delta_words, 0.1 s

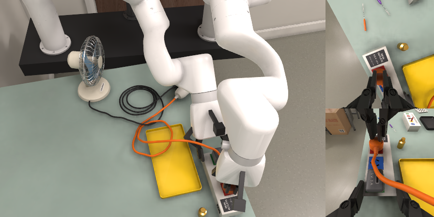R 141 775 411, 16 67 -73, -98 0 -22, 63. L 173 729 293, -2 100 -10, -99 0 17, 13. Camera 818, -1 81 59, 100 1 0

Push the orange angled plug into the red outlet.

R right 0 tipaway 0 close 14 L right 2 down 20 away 5 tipaway 1
